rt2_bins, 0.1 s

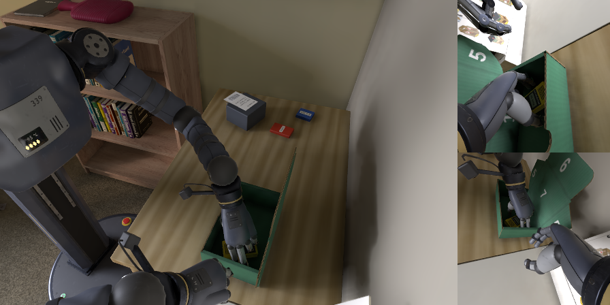R 578 -80 908, -7 4 -100, 51 86 0, 36, tips 15 21 125, 24 73 125, 6 72 125, -10 40 66, -21 39 59. L 583 77 801, 17 12 -98, -57 82 0, 78, tips 15 0 124, 24 -93 125, 6 -93 125, -10 -40 66, -22 -40 58. Base. Camera 718 -240 1505, -32 63 -71, 89 45 -1

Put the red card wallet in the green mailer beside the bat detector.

0 128 128 128 128 128 128 158 128 128 128 128 128 128 128 128 128 128 128 128 128 128 128 128 128 137 128 128 128 47 128 128 128 128 128 128 128 128 128 128 128 128 129 128 129 128 128 128
